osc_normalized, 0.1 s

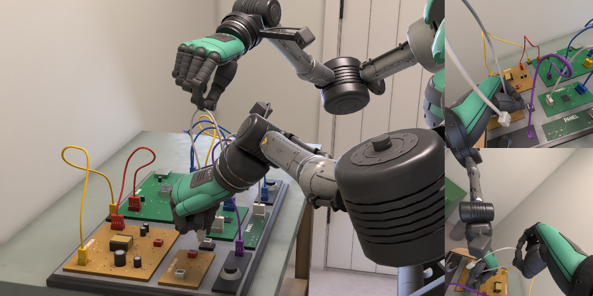R 457 134 257, 24 43 -87, 15 87 47, 0, tips 18 38 107, 20 51 108, 6 44 67, -10 41 59, -22 41 54. L 454 127 69, 4 -36 -93, -100 -8 -1, 0, tips 14 -41 126, 17 -52 126, 7 -43 74, -10 -40 66, -21 -39 59. Base. Camera 183 1012 514, 25 -91 -32, -97 -26 0

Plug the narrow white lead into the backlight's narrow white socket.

[0.000, 0.000, 0.000, 0.000, 0.000, 0.000, 1.00, 0.000, 0.000, 0.000, 0.000, 0.000, 0.000, 0.000, 0.000, 0.000, 0.000, 0.000, 0.000, 0.000, 0.000, 0.000, 0.000, 0.000, 0.000, 0.000, 0.000, 0.000, 1.00, -0.001, -0.042, -0.011, 0.008, 0.039, -0.019, 0.000, 0.000, -0.013, 0.000, 0.003, -0.013, -0.002, 0.000, -0.013, 0.000, 0.000, 0.000]
